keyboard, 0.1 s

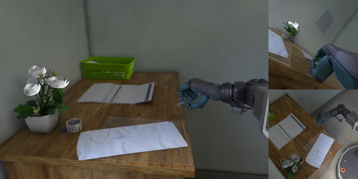R 148 297 639, -64 71 30, -64 -71 30, 0, tips 18 39 104, 20 52 102, 7 35 83, -9 30 75, -17 31 67. Camera 1082, -1 36 93, 100 2 0

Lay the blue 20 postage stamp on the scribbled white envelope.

> ring 0 0 -1 little 0 -1 -2
